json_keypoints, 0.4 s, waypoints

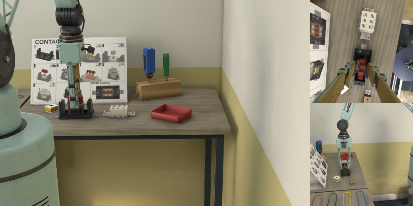R 404 -582 68, 0 0 -100, -65 76 0, 46. Base. Camera -1022 542 637, 63 -71 -31, -75 -66 -2
{"arm": {"points": [404.3, -582.8, 188.5, 425.9, -607.4, 68.4, 382.7, -557.4, 68.6]}, "base": [0.0, 0.0, 0.000]}

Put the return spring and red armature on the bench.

{"arm": {"points": [403.9, -582.1, 188.8, 415.6, -595.3, 68.8, 392.6, -568.8, 68.8]}, "base": [0.2, 0.1, 0.000]}
